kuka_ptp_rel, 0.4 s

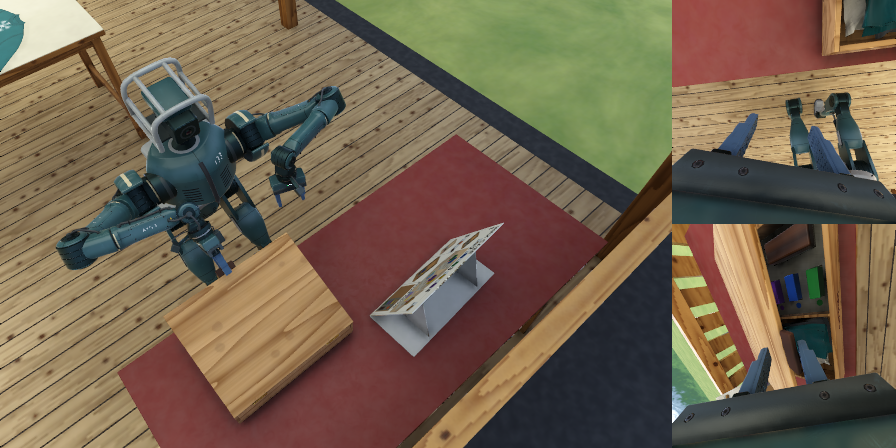R joints 127 43 -101 126 84 -80 -6, 437 -134 230, 59 1 -81, -81 1 -59, 38. L joints 126 54 -102 127 -64 91 52, 327 190 183, 1 0 -100, -33 -94 0, 71. Torso joints 288. Base. Camera 1223 -299 1485, -45 34 -82, 64 77 -3

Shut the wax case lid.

R: PTP_REL {A1 -3.10, A2 0.41, A3 -1.79, A4 4.56, A5 -4.11, A6 0.96, A7 4.75}
R: GRIP(37.9)
